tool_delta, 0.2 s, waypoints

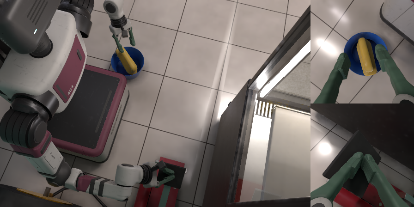R 82 1129 124, 76 64 6, 7 0 -100, 0. L -106 1135 702, 20 92 -35, -81 -5 -59, 48. Camera 1379, 2 94 35, 100 -2 0

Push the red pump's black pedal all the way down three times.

R473476531501494501501 L500500500
